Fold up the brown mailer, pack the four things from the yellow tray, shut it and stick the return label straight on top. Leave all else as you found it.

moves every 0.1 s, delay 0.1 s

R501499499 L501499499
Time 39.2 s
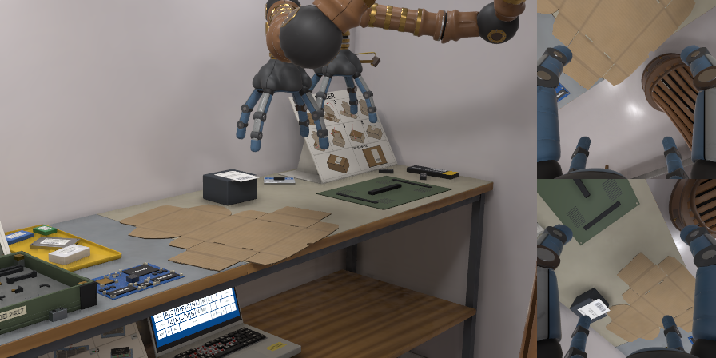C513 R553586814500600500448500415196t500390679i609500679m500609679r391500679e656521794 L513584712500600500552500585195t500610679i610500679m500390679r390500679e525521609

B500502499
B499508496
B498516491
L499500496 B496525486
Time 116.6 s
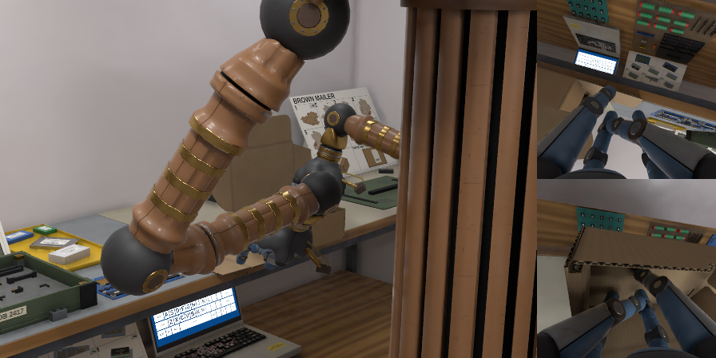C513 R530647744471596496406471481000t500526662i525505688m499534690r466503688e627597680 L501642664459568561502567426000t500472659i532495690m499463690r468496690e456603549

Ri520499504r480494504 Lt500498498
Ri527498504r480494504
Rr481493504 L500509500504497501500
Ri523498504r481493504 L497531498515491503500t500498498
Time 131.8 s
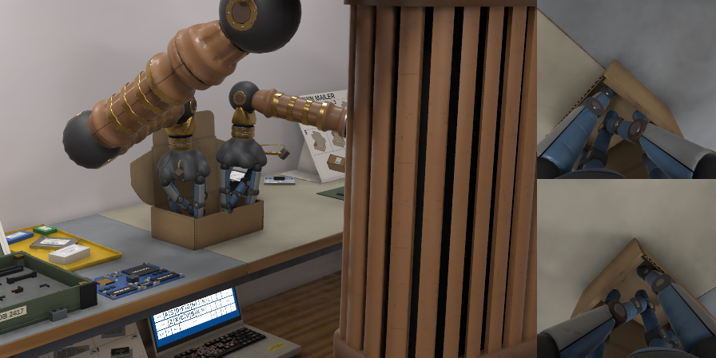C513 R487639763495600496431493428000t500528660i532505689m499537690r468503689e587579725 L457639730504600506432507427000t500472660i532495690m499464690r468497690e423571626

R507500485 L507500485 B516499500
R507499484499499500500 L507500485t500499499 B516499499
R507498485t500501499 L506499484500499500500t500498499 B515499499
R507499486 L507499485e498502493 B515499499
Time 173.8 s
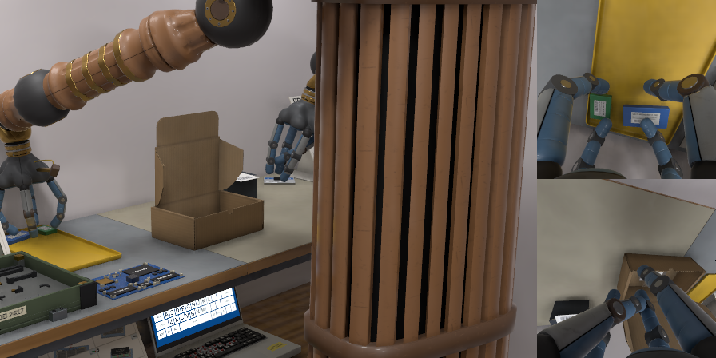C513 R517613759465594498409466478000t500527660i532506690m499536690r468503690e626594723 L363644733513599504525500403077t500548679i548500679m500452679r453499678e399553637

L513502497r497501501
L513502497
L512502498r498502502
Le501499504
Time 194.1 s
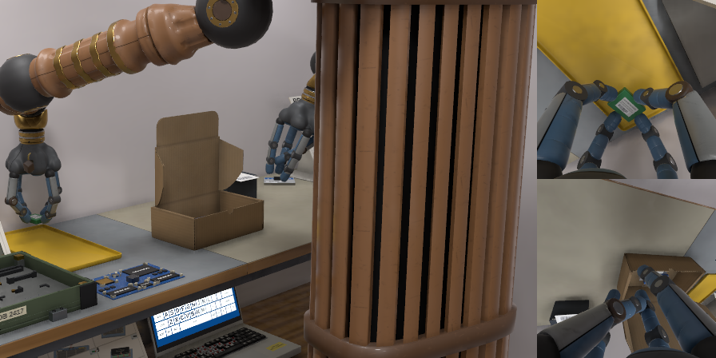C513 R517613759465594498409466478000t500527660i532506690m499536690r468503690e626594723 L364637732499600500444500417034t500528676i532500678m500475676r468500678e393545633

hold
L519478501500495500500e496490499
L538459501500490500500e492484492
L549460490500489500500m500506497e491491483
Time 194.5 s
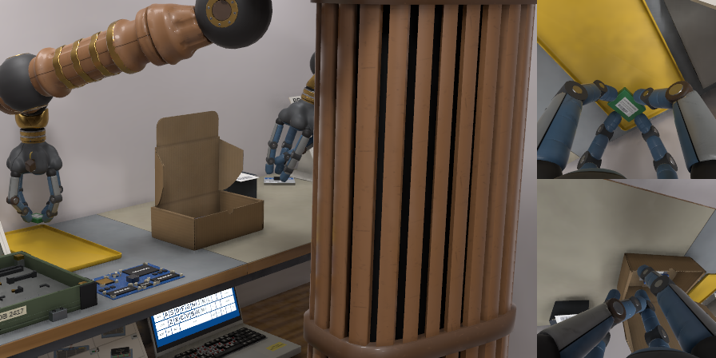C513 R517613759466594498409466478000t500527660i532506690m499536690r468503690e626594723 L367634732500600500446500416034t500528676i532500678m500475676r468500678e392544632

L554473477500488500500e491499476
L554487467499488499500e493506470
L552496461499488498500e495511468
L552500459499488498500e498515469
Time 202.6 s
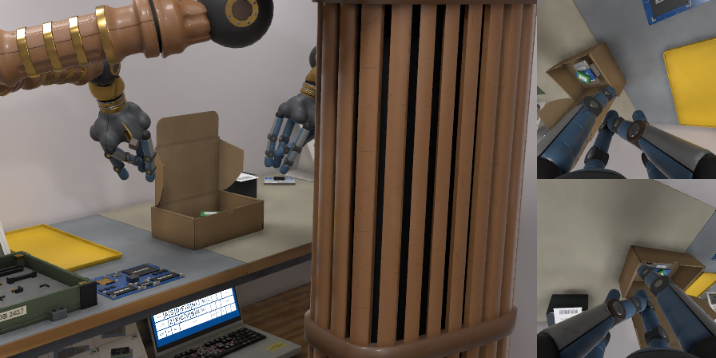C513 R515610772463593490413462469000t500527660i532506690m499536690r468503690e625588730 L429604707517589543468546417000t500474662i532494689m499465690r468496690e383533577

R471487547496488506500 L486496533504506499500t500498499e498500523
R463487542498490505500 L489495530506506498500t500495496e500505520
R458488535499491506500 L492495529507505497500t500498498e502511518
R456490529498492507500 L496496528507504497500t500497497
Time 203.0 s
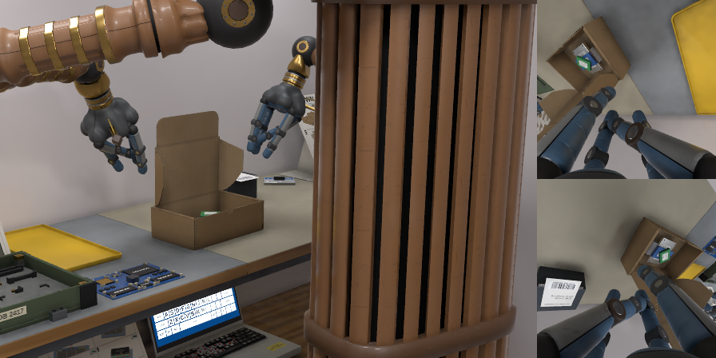C513 R501605792461589476423454457000t500527660i532506690m499536690r468503690e612573747 L423603722524586545461551423000t500474662i532494689m499465690r468496690e382533587

R459493516497494508500 L502498524507503497500
R463497499496495510500 L510500518507502497500t500497498
R473500484496497510500e485508496 L517501511507501497500t500498498
R484502473496498509500e498516491 L522502506506501497500t500496496
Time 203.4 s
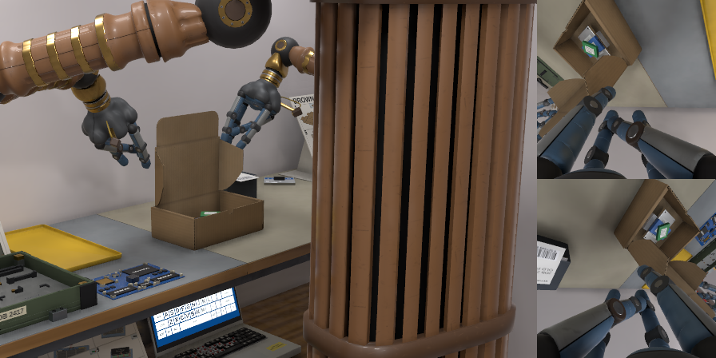C513 R483602796453581465434442453000t500527660i532506690m499536690r468503690e595565753 L425602732530580552461560430000t500474662i532494689m499465690r468496690e384539592

R497505471497499506500e506520488 L525504499504501498500t500497498
R507508474e511519487 L525507494
R513511478 L522510490
R515513482 L521512487t500497497i502500501m500504499e503509495
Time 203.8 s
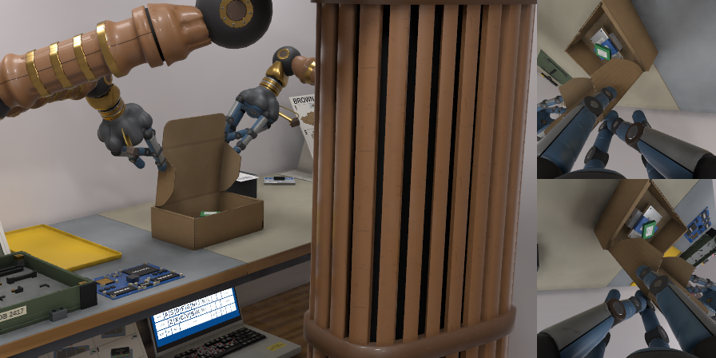C513 R482605785448577463438436454000t500527660i530505689m498536690r468503690e598573749 L434605732532577555462564434000t500473662i530495689m499465690r468496690e385545592

R515515484i502501500m501497500 L519515486e504510494
R515517485m501496500 L516517487t500497497i503499500m501505499e505513494
R514520486i502501500m502494499 L514519488i501499500e505514494
R512521488i503501501m502494499 L513521488t500498498i502498500m501506499e505513495
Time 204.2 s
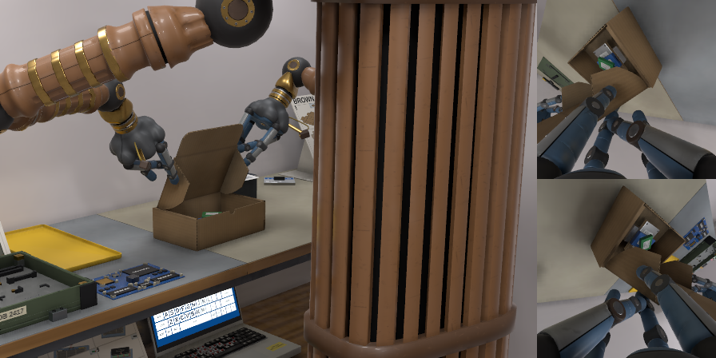C513 R489613777448577462438436455000t500527661i531505689m498538691r468503690e606583741 L442613725532577556462564434000t500473661i532496690m499465690r468496690e388552587

R511523490t500500501i502501501m502495499 L511522490e506513496
R510523491i502502501m502493498 L510523492t500498498e506514496
R506516494t500501499 L506516495t500499499m501507498
Rt500504497i502503500m502490498
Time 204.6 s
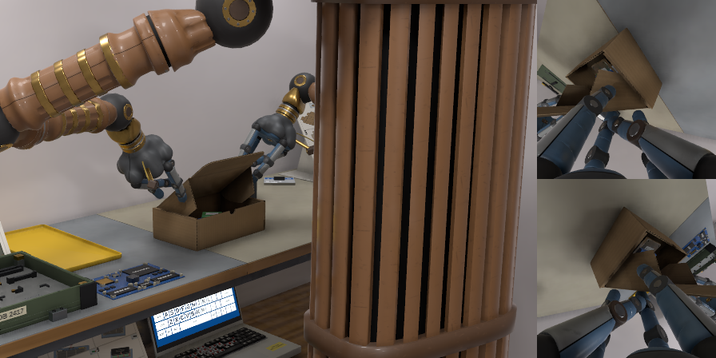C513 R493621774448576462438436455000t500527662i533504690m499537691r468503690e608587736 L446622722532576556462564434000t500474662i533496690m499465690r468496690e390556585

Ri501503500m501488497 L501500499t500499499m501508498
Lt500499499i500497500
Rt500502498m501487497
Rm501487497 Li499497499m501508498
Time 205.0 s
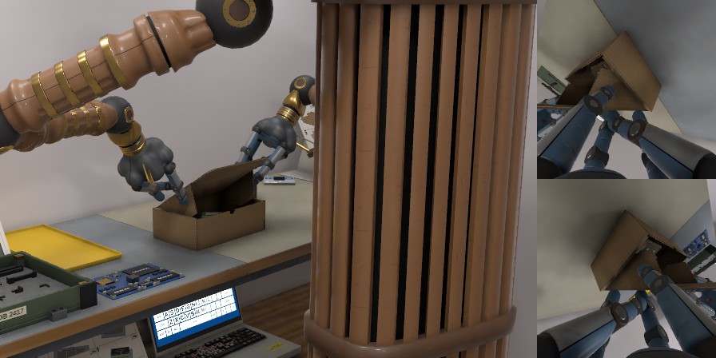C513 R493622774448577462438436454000t500528660i534504690m499536690r468503690e609588735 L446622722532577555462564434000t500475663i533495690m499466690r468496690e390557584

Ri501503500m501487496
Rm501486496 L502500500
Rt500501498i501504499 Li499498500m501508498
Ri500504499m501487496 Li497498499m501508498
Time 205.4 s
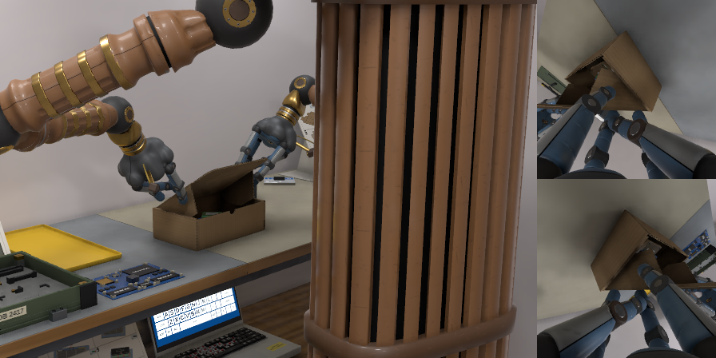C513 R493622774448577462438436454000t500528661i534504690m499534690r468503690e609588735 L446622722532577555462564434000t500475663i532495689m499467690r468496690e390557585

Rt500500499i498504499m501487496 Li498498500m501508498
Rt500499500m501487496 Li499498500
Rt500500499i498503499m501486495 Li499498500
R501500499500499500500i497503499 L501494495497497502500t500499499i501498500
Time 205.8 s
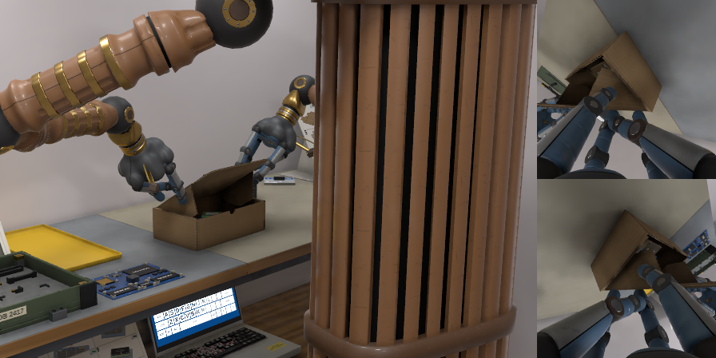C513 R493622774448577462438436454000t500526661i534505690m499532689r468503690e609588735 L446622722532577555462564434000t500475663i530495689m499467690r468496690e390557585

R502500500500497500500i497503499m502486495 L502482484491492505500
R502499500500495500500i496503499m502488496 L505471475485486507500i502498501m501503499
R502499500500494500500m502489496 L510465473482479506500t500499498i502501501m500499500
R502500500500495500500i497502499 L516463473481475504500i500502500m500498500e491475540
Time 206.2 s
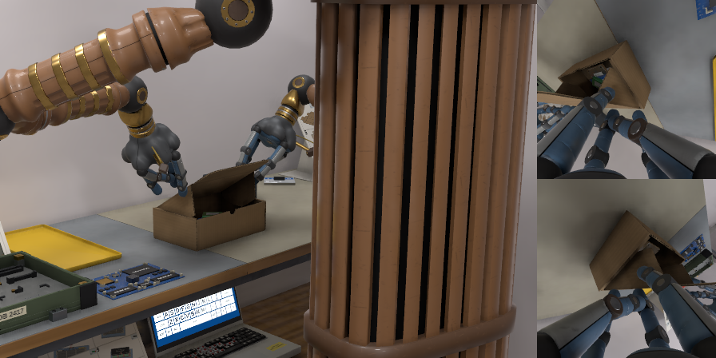C513 R493622774451577458442436451000t500526661i530506688m499530688r468503690e607586737 L448612713516588545473547416000t500475663i533493690m499468689r468496690e387550589

R501500500500497500500i498502500m502490497 L523461472480473504500t500499498
Ri499501500m503491498 L528462473479473503500t500498498m500501499
Ri500501500m503492498 L532468479479474498500t500497498m500499500
Rt500500499i503501501m503491497 L534474487481475492500m500498501e509491554
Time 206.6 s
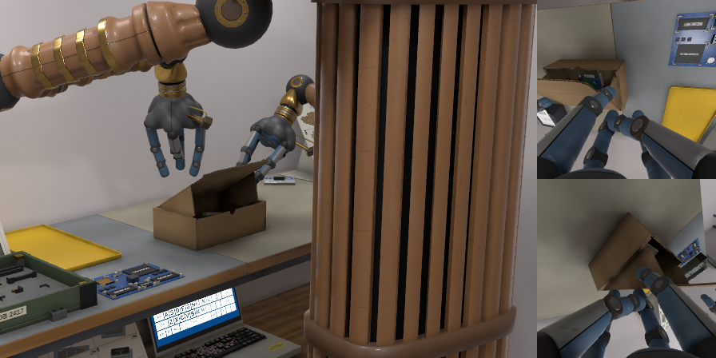C513 R494622775452576457443435449000t500526661i529507689m499530688r468503690e606585738 L457598702502597524505524403000t500475661i531495689m499467689r468496690e385542606

Ri503500501m503490497 L539479497482475487500m500497501
Ri504500501 L544482505483475483500
R501500498i504500501m502492497 L550487514484476481500m500501500
Rm502491497 L553492524486478481500e523521539
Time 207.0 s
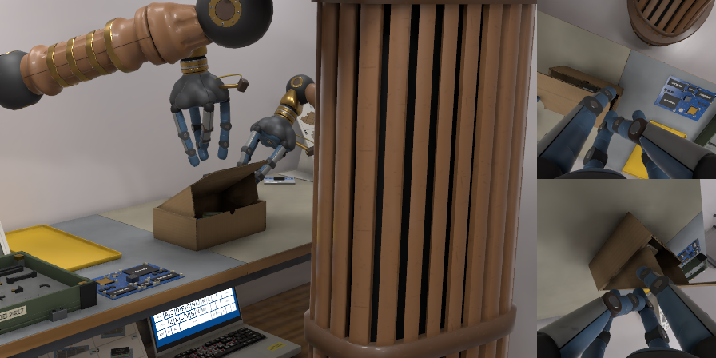C513 R494622775452576457443436449000t500525661i530506689m499529688r468503690e606585738 L475590702518598502543494410000t500473661i532495689m499463690r468496690e390543626

Ri504501501m502492498 L549498534488484485500t500498499m500502500e525515543
Rm502493498 L541503538489489488500m500503500e527513542
L532508535490491489500t500499499m500504499e525515532
L523512525491492490500t500498498m500505499
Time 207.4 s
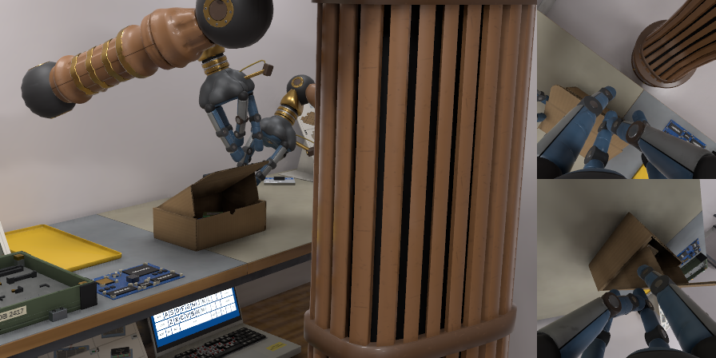C513 R494622775452576457443435449000t500525661i533506690m499530688r468503690e607585738 L496591718541591489558465427000t500473661i532495689m499463691r468496690e403552647

L514516512494494493500
Rt500500499m502491497 L508521502497496496500t500499499
Rt500501499 L503526497500498498500t500499499
R501497502501502499500t500500499i501501500m502490497 L501526496
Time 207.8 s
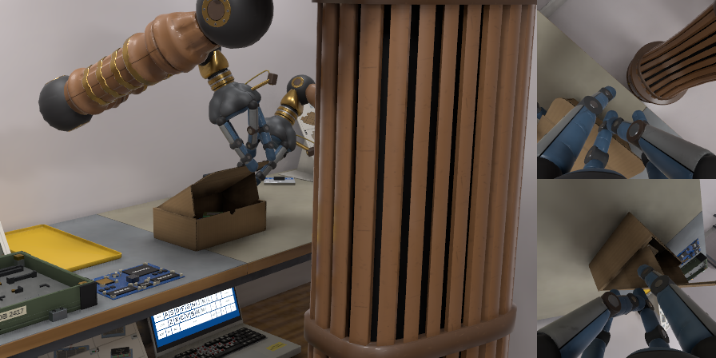C513 R494622774452576457443435449000t500524660i533505690m499529688r468503690e607585738 L501600721548587486560456433000t500473661i532495689m499464690r468496690e408559648

R505489515504508495500t500501499m502490497 L501516497t500499499
R504483526506513490500t500501499i499500500m500498499 Lt500499499
R493487525503516485500i499499500m500503500 Lm500502499
R480496520498517481500t500501499m499505500 Lt500500499
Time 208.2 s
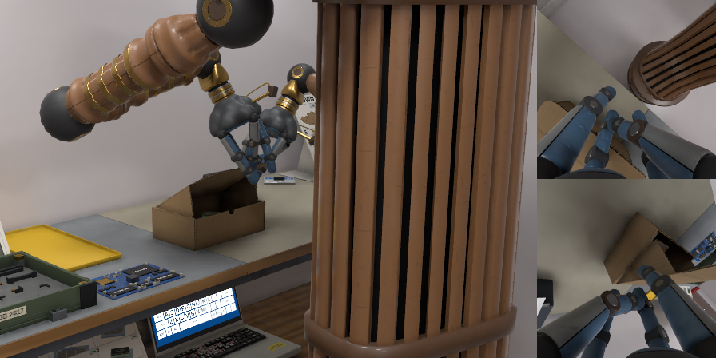C513 R495618783455583468430445455000t500524660i534506690m500528687r468503690e608582741 L502604720548587486560456433000t500474661i532495689m499465690r468496690e408562647

R469501520495517479500m500506500e452462530
R464503521495517479500i499500500m500505500e441458527 Lt500499499m500502499
R467504518495516480500t500501500m500501500e437461519 Lm500502499
R472505514495515482500t500502500m500500501e437464511 Lm500499500
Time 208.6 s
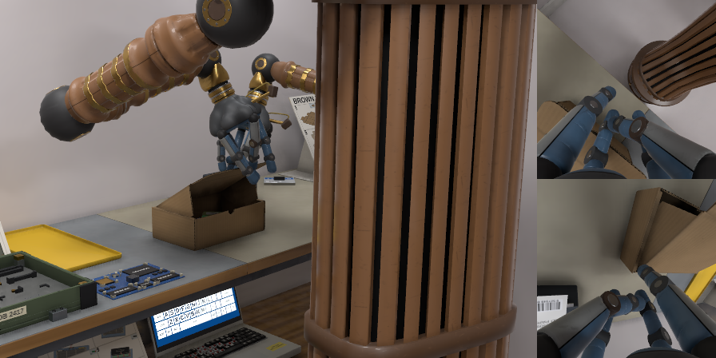C513 R483620792475592470408468479000t500525660i533505690m499534687r468503690e589567752 L501604721548587486560457433000t500474661i532495689m499468689r468496690e408562647

R474506508497517483500t500502499m500499501 Lm499498501
R473508495499522485500t500502499m500498501 Lm499497501
R470511480500526486500t500502499m500497500 L500500499
R466514465501528487500m500499500 Lm499502499
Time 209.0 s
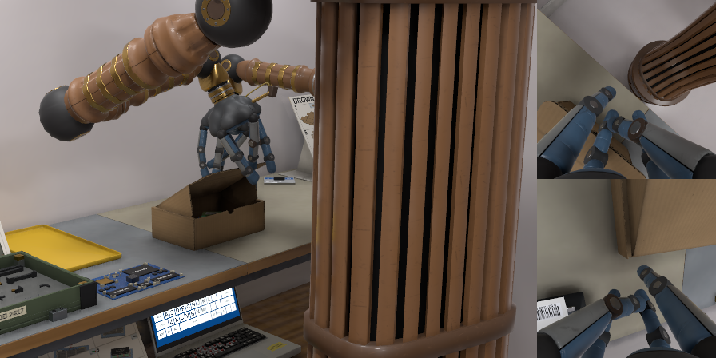C513 R471623793489595469401492510000t500527659i532505690m499534689r468503690e566556754 L501604721548587487560457433000t500474661i532495689m499466690r468496690e408562647

R464516456502527488500m500497500
R468518455501525490500e477511486 Lm499500500
R474517458500523493500t500501500m500496499 Lt500500499
R482516462499521495500t500501500m500499500
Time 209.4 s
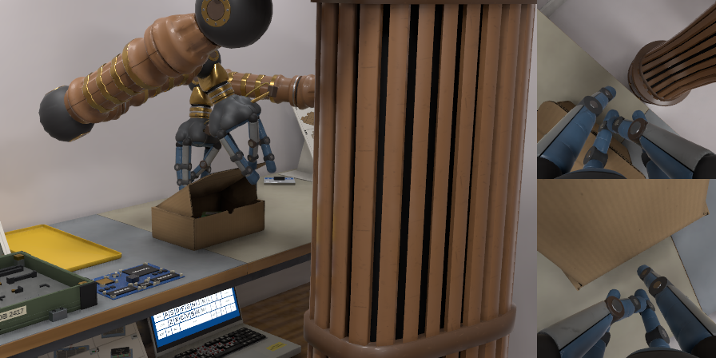C513 R455632773495596474414509551000t500527660i532505690m499534689r468503690e554562747 L501604720548587487560457433000t500474661i532495689m499467689r468496690e408562647

R491512468499516497500m500499500 Lt500499499
R501507477499508499500
R507502487m500499500 Lm499500500
R506500494
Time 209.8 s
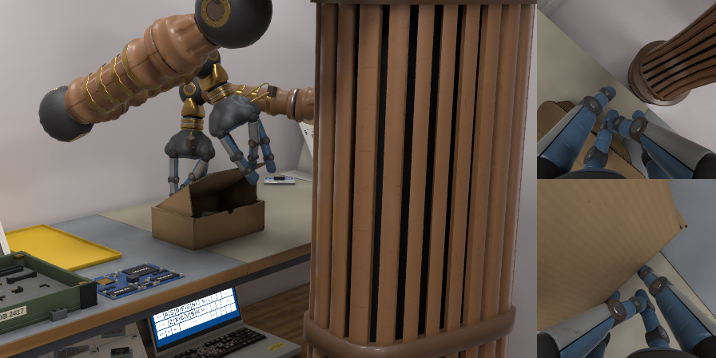C513 R454635763494596474423512563000t500528660i532507690m499536690r467505690e556568744 L501604720548587487560457433000t500474661i532495689m499467689r468496690e408562647

Rr501498500 Lt500499499m499501500
Ri500497500
Ri500496500r501496500 Lm499501500
L501501499500499501500t500499499m499503499
Rt500501499i502495500r501495500 L501506499503499503500e498497500
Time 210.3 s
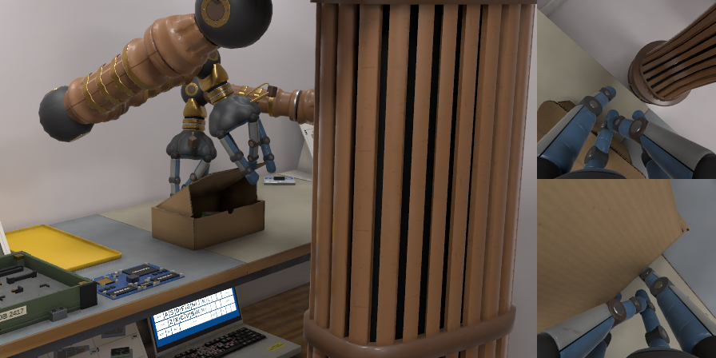C513 R454635763493596474423512563000t500528660i532508690m499536690r468506690e557569744 L501604721548587487560457433000t500474661i532495689m499467689r468496690e408562646

L501511499505498505500t500499499m499503499
R502500498500500500500i501495500r501495500 L500512500504498505500t500499499m499503499
Ri501494500r501494500 L499512501504498504500t500499498
Ri500493500 L497512502504498504500t500500498m499500499
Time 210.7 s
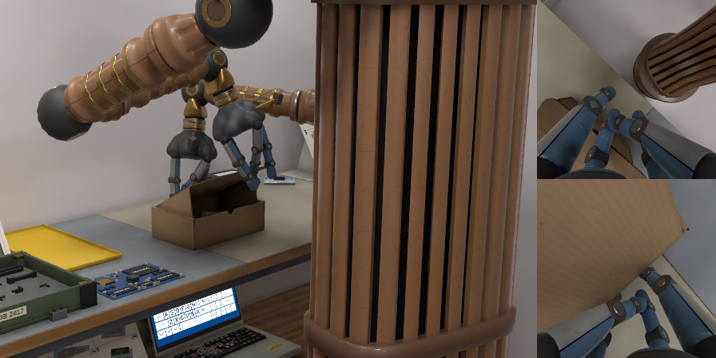C513 R454635763493596475424511563000t500528660i532508689m499536690r468506690e557569744 L502608720542590493564465432000t500476663i532495689m499471688r468496690e407561646

Rr500493500 L495513504503498504500m499499499
Ri498491500r500492500 L494515505503499503500
Rr500490500 L493517506503499503500
Ri498489500r500489500 L491519508504498504500t500498497
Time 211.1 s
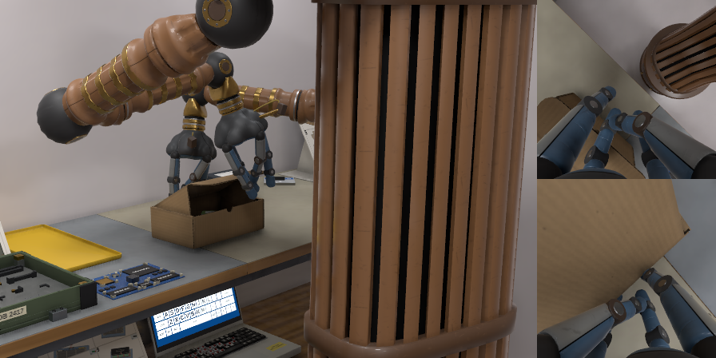C513 R454635763493596475424511563000t500528660i532508689m499536690r468506690e557569744 L500615722536593500568474431000t500477662i532495689m500473687r468496690e407563644

Ri499489500r501490499 L491520508504498506500t500499498m498498501
L491517508503498507500t500499498e501496505
Ri499493500 L492512507502498507500t500499499
Rr503496499 L495505505t500498498m499502499
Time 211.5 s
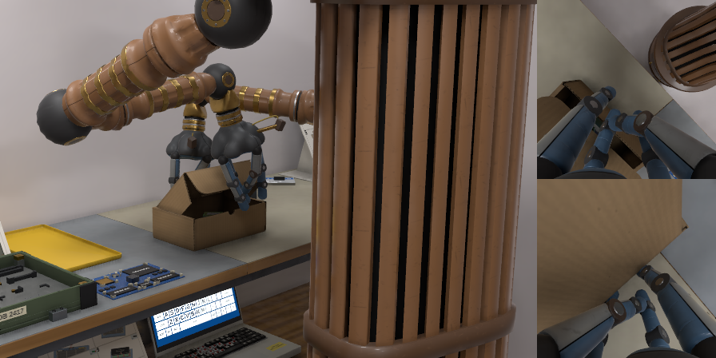C513 R454636763493596474424511563000t500528660i532502689m499536690r468500689e557569744 L496622725528596504571483432000t500477661i532495689m499472688r468496690e408563645

Ri499496500r503498499 Lt500499499m499503499
Ri499497500r503499499 Lm499504499
Rr503500499 Lt500498498
R502495499501500498500i499498500r503501499 Lt500498498m499505498
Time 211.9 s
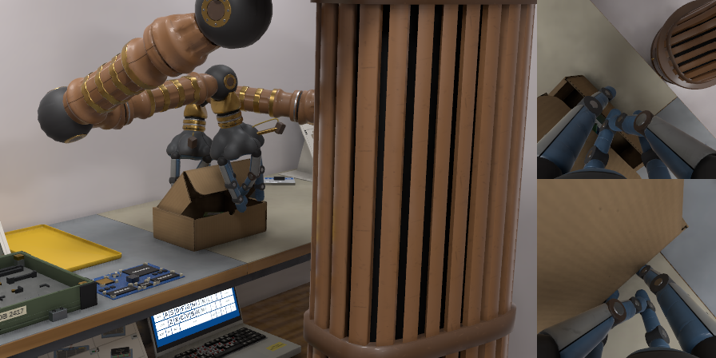C513 R454636763493596474424511563000t500528660i532502690m499536690r469499689e557569744 L495623726525597505572485432000t500477661i532495689m499473687r468496690e408562646

R502486499506503493500i499499500r503501500 Lt500499499
R503479498509504489500i499499500r502501500 Lt500498498m500505498
R504477494509503489500r502501500e486482504 Lm500505498
R507480490507502492500i500499500r500500501e492486505 Lt500499499m500506498
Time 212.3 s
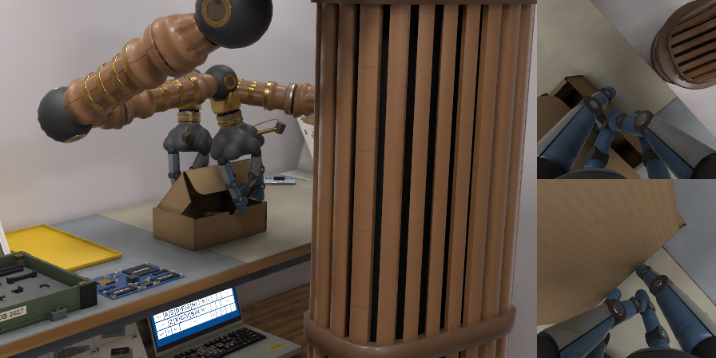C513 R455630763503599484428513568000t500528660i531503690m499536690r471503688e554566745 L495623726525597505572485432000t500477661i532495689m499473687r468496690e408562646

R510482487505500494500i500499500r499498501e498493503 Lm500507498
R513483487503500496500r497497501e502496504 Lm500507497
R513484487i501500500r497497501e507493507 Lm500508497
R512485488e509488510 L500501499500501502500m500508497
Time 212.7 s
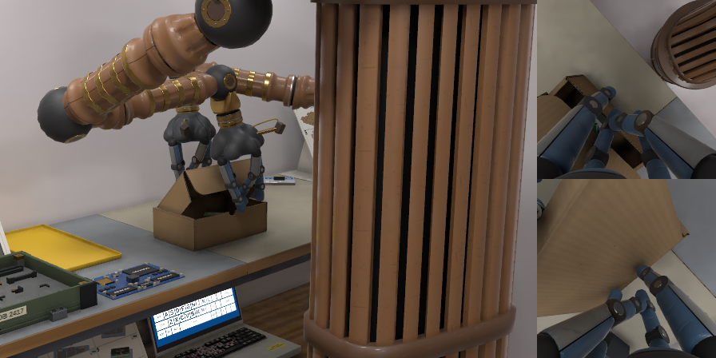C513 R459622758509599491430513570000t500528660i531505689m499536690r470505689e555563747 L495623726525597505572485432000t500478661i532495689m499474687r468496690e408562646

R511489488r496496501e509485511 L496504497501503508500m500509497
R511494490e508487510 L494506497503504513500t500499499
R509497492r496494501e505490507 L495507500504501517500t500499498m500510496
R507499493i501497500e503494504 L496507503505499520500m500511496
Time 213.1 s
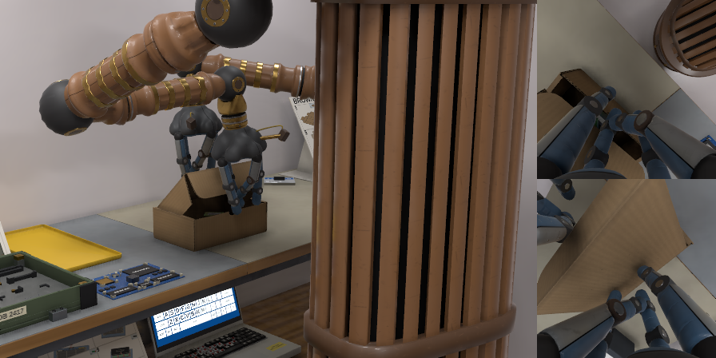C513 R464618754509599492430512570000t500528660i532506689m499536690r468506690e561558752 L493625725512599507571496429000t500478661i532495689m499475686r468496690e408559649

R506500494r496493501e502494504 L496507504506499520500
R507502494r500494500e503496503 L497506503507499519500t500499498
R507503493r501494499e504500501 L498506501509500516500
R507503492i500499500 L499505500510500512500
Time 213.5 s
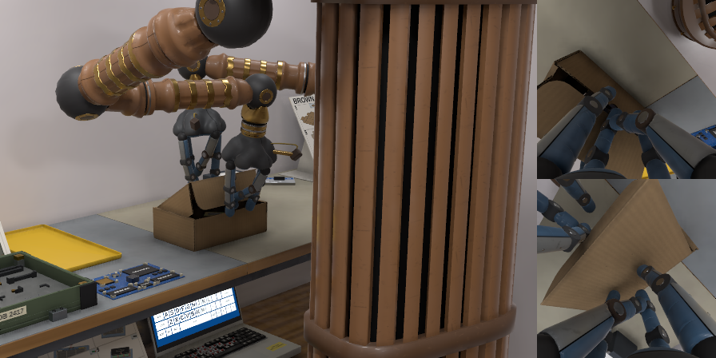C513 R466618752510599491429513570000t500528660i532504689m499536690r466504691e563555754 L490628727483597517569523432000t500479661i532495689m499476686r468496690e413553660

R507504492r498494500 L500504499508500508500m500495501
R508506490i499501500r500495499 L504501496505500504500m500491502
R511508488r501494499 L510498490t500498498m500490503
R513512486 L515497483499501499500m500489503e504503502
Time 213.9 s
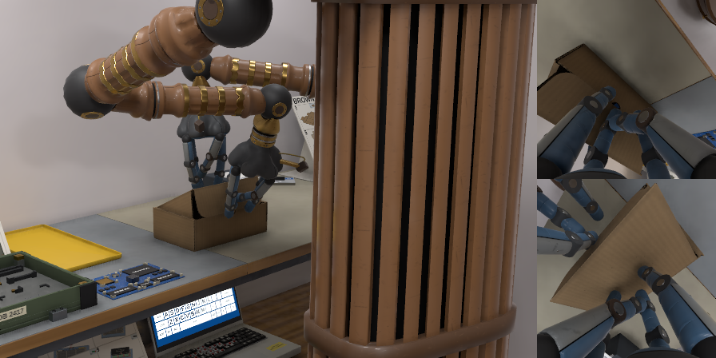C513 R470620748510599491429513570000t500528660i531507689m499536690r468503689e567558754 L492629726474593526566537435000t500478660i532495689m499472687r468496690e417554663

R513512487i500498501r502494499 L517494478496502497500m500489503e501502500
R512510488i501498501r501498500 L510492473495505496500t500498499m501494502e494500493
R509511490501500501500i501497500r501503501 L495493464495510496500t500497499m500501500e477495478
R506511492502500502500i503497501r501505501 L480493459496513497500t500496500m500503500e465488466
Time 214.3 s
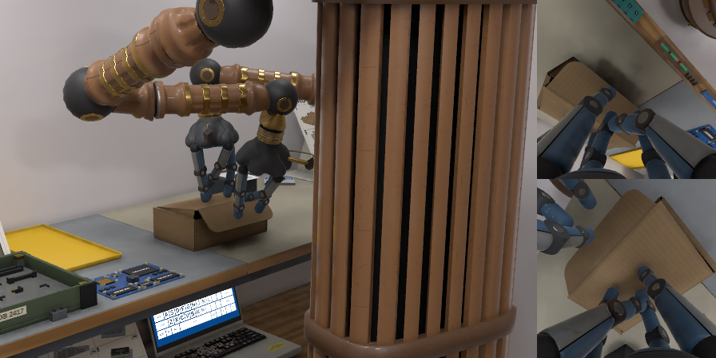C513 R475624744508599492430512570000t500528660i531505690m499537690r469499689e573563753 L495626714480595523562530427000t500476658i532495689m499463690r468496690e413553660

R505510493503500503500i504500501r499505501 L470492461495512496500e461483458
R504510494502499502500i505501501m500497500 L465491466494511496500t500497500m500502500e461479454
R503509496500499500500i504501501m501492499 L461490471493511497500t500499500m500501500e463476453
R502503499i503501500m501494499 L459490475493511497500t500499499e466472452
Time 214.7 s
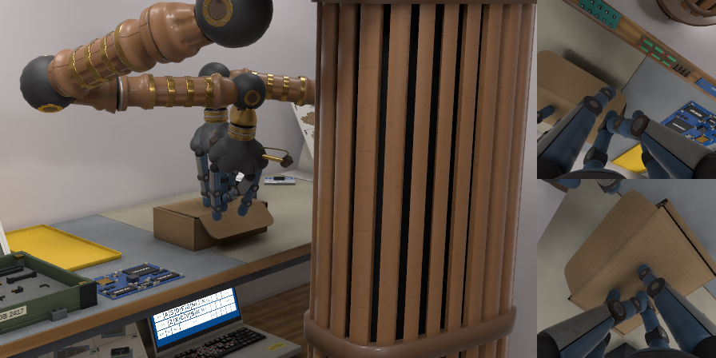C513 R476626742503600497429504570000t500528660i534505690m498539691r468504690e577565752 L481623698489598519549522416000t500473659i532495689m499465690r468496690e396544640

R501491501498500498500m501490498 L457489479494511497500t500499499m500501500e469469450
R502479504499498499500m501489498 L455488481495512498500m500501500e473468449
R506474507501492502500i502500500 L453487482497514499500e477466447
R512476510503486505500t500501499i504500501m500495499 L451487485498516500500m500501500e480463447
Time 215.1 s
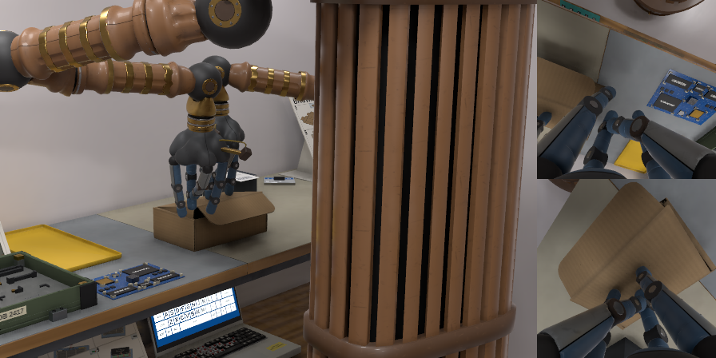C513 R476620744503600497427505568000t500527661i529505689m499536691r468504690e577563753 L464619691495599514535515408000t500473659i532495689m499464690r468496690e387534623

R518479516504482507500t500501500m500496499 L447487489499517500500t500498499e485462447
R524482523505480508500i504500500m500497499 L443486493499517500500e490463450
R530485529505479508500t500500499i502500500m500498499 L441485497500517500500m500502500e495466455
R529489527504482507500t500502498m500497499 L449487500500514500500e498474467
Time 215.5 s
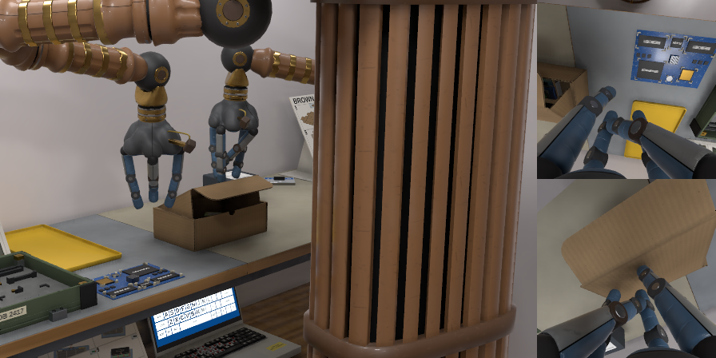C513 R484612752492600503411492545000t500528661i531506690m499536691r468504690e590558757 L440613686499599514510514401000t500472659i532495689m499463690r468496690e380518599

R517494514502491504500t500501498 L473493500500507500500m500504499e500487486
Rt500498501m500498499 L493498500t500499500m500505499
Rt500500499 L500499500500500501500t500498499m500505499
Rt500498502 Lt500499499m500503500
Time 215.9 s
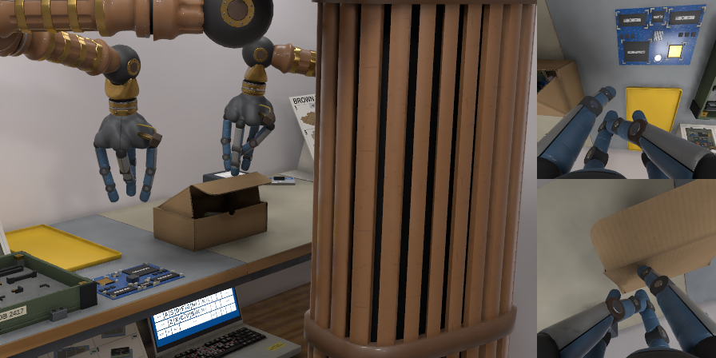C513 R490610758487599504407486533000t500527660i532505690m499535690r468504690e602556758 L429610686501599514501514401000t500472660i532495689m499464690r468496690e380511589

hold
hold
Rm500498500 L503500499t500498498m500502500
R501499499t500505497m500497500 Lt500498498m500501500
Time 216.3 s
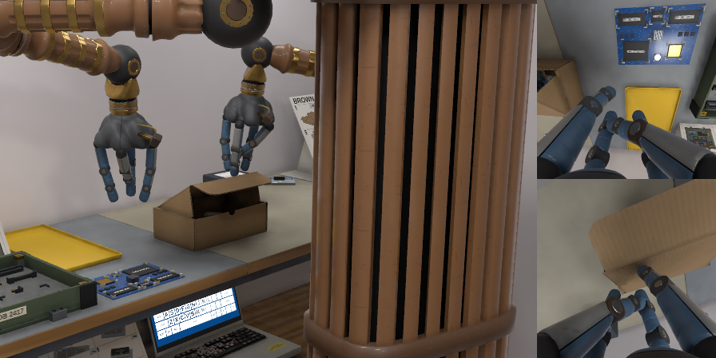C513 R489610758487599504407486534000t500525662i532505690m499535689r468504690e602556758 L429610686500599514501514401000t500472660i532495689m499462691r468496690e380510590

Rt500503498m500498500
Rt500502499
Rt500503497
R500499501 L503499499t500499498m500503499
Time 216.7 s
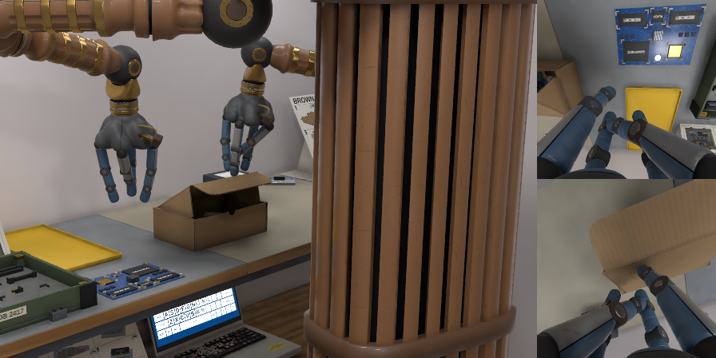C513 R489610757487599504407486534000t500527661i532505690m499535690r468504690e602556758 L429611686500599514501514401000t500472660i532495689m499459692r468496690e380511590

R488496513499501497500t500502498 L521498493498496500500
R471493527497504493500t500503498 L543498487496490500500
R461497532493506493500t500502498e443480507 L553498487495487500500t500497497m500504499e501511538
R458505530490507496500t500503497e444486501 L553498491495487499500t500497497e504512545
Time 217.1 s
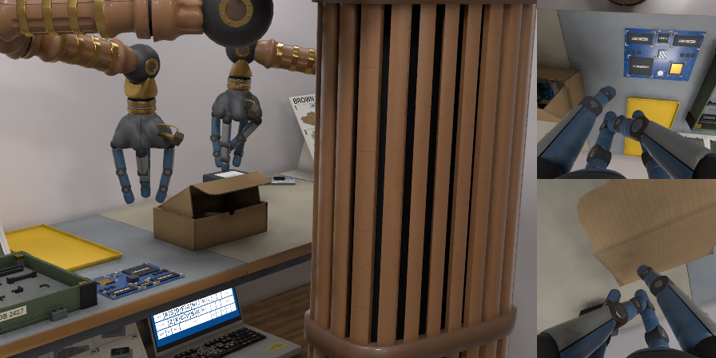C513 R481608765494600501408494538000t500528661i532506690m499535690r468504690e592553760 L441610683499599510510510401000t500474661i532495689m499460691r468496690e380513594

R462515525489508499500t500501499m500498500e450494496 L548498496495488498500t500499498
R466525519488507501500t500502498 L542498500495489496500t500498497m500503498
R470530515489508502500 L540499504495489494500t500499498
R477535504491511501500m500496499 L544501510495487490500t500498497m500499499
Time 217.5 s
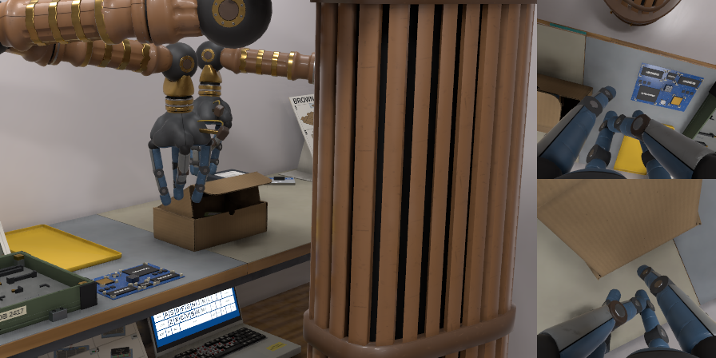C513 R464616775496598482412505547000t500527661i532506690m499537691r468504690e570549758 L461610682502600503529502404000t500474660i532495689m499463691r468496690e382518612

R483538491493513501500t500502498 L549504517495484486500t500500499m500499499e512532528
R485535480496515500500 L548506523495483485500t500505505m500501500
R488529473499516499500t500501499 L545507528495484486500t500500501m500503500
R497518475500510499500 L539507531496487488500t500497499m500504500
